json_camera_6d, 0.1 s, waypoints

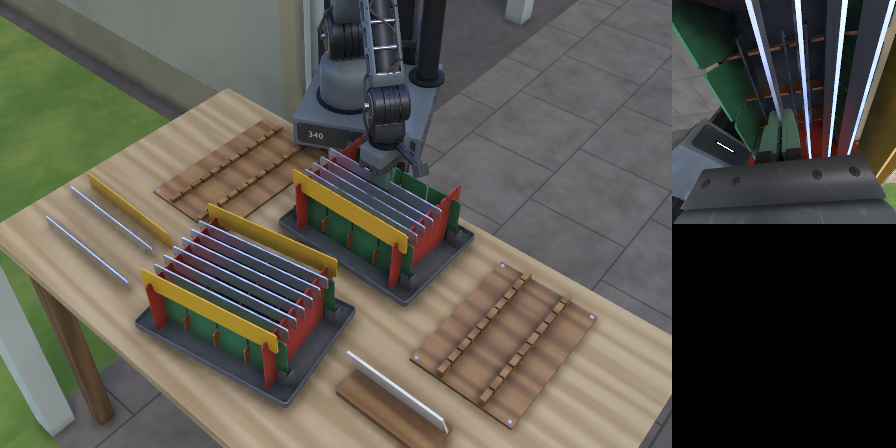R 95 -91 1491, -1 70 72, -65 54 -53, 2. Base. Camera 1952, 0 -70 -71
{"arm": {"position": [0.095, -0.091, 1.491], "rotation": [0.757, 0.472, -0.451, -0.653, 0.538, -0.533], "gripper": 0.002}, "base": [0.000, 0.000, 0.000]}

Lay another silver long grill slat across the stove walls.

{"arm": {"position": [0.095, -0.087, 1.497], "rotation": [0.751, 0.475, -0.459, -0.660, 0.533, -0.528], "gripper": 0.015}, "base": [0.000, 0.000, 0.000]}
